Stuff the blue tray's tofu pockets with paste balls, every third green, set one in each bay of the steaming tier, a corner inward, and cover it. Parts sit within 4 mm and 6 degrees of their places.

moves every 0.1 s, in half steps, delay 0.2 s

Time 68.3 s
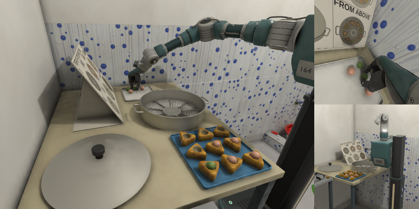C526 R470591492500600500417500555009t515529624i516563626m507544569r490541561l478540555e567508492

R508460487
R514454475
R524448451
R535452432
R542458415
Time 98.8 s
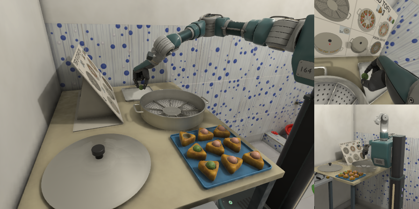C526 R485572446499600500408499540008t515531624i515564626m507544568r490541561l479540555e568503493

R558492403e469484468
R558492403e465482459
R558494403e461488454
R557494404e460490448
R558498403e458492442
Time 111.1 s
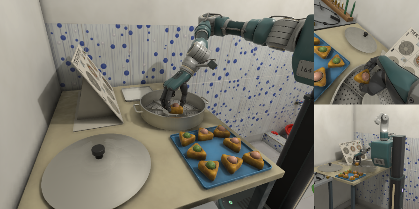C526 R518578402500600492412497453043t516518624i524576625m506576625r490541561l479540555e566505492

R504524499
hold
R502500499
hold
hold
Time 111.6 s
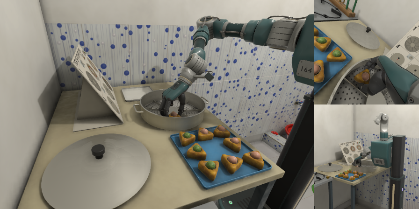C526 R518585402500600492412496453043t516518624i524576625m506576625r490541561l479540555e565507491

R503508498
R504514499500498500500
R503516500
R503510500
R503506498
hold
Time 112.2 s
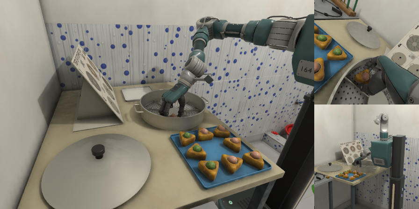C526 R518588402500600492412496452043t516518624i524576625m506576625r490541561l479540555e565508490

R502498499t499503500i499497500m500498500r500500499
hold
Ri500498500
R503500500501498502500t500501500i501500500m500500499r500500501
Rt501500500i500501500m500501500
Rt501499500i500502500m500502500
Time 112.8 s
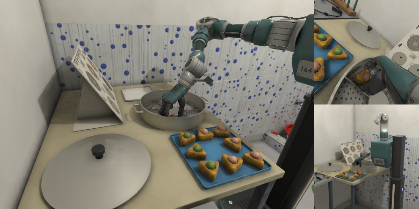C526 R518589402500600492412496452043t515518624i523575625m506575625r490541561l479540555e565508490

R502498499t501498500i500503500m500503500
R502488499t500497500i500503500m500503500
R502474499t500496500i500504500m500504500
R505456496r500500501l500500502
R506442491500502500500r500500502
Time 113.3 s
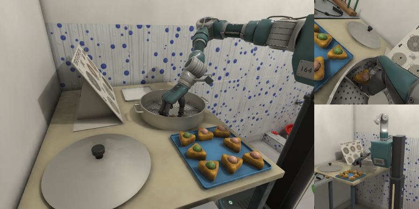C526 R518587403500600493413496451048t515515624i524579625m506579625r490541561l479540555e565507491

R508432474500506500500
R515432452500508500500r500500502l500500502e479474478
R523446426500510500500r500500502e455470449
R529466410502510499500e440472428
R531488400502512499500r500500502e432482411
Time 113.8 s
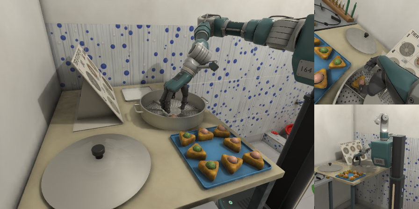C526 R520572396499600492411496455053t515513624i524581625m506581625r490541564l478540558e562501487

R530504399500512500500r500499501l501499501e435494397
R531516400500512500500e441504395
R531524403500510500500e450512393
R528530413498510501500e460518398
R524532428500508500500
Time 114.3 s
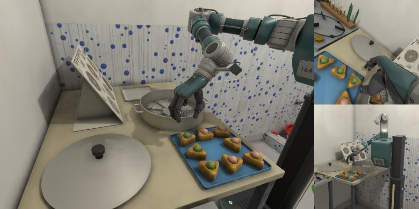C526 R528572370499600493406497465053t515513624i524581625m506581625r490540566l479539559e545500459

R517530453
R512526472501502502500
R506516488
R504506495
hold
